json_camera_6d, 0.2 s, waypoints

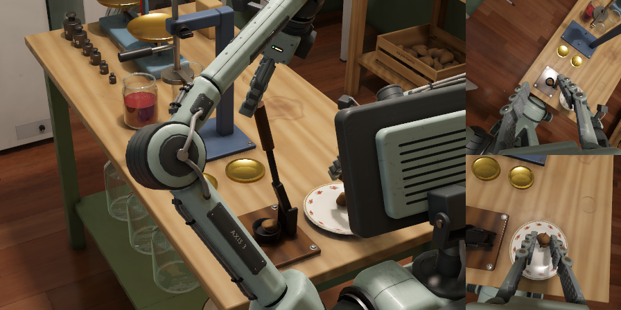R 225 29 1573, -24 47 85, 88 -26 39, 27. L 35 -102 1279, -31 62 72, 26 -68 69, 60. Camera 1797, 0 -83 -55
{"right": {"position": [0.225, 0.029, 1.573], "rotation": [-0.404, -0.846, 0.348, 0.882, -0.259, 0.395], "gripper": 0.027}, "left": {"position": [0.035, -0.102, 1.279], "rotation": [-0.914, -0.403, -0.046, 0.263, -0.675, 0.689], "gripper": 0.060}}

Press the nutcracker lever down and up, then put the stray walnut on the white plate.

{"right": {"position": [0.236, 0.060, 1.548], "rotation": [-0.405, -0.841, 0.358, 0.883, -0.257, 0.394], "gripper": 0.000}, "left": {"position": [0.035, -0.102, 1.279], "rotation": [-0.914, -0.404, -0.047, 0.263, -0.676, 0.689], "gripper": 0.060}}
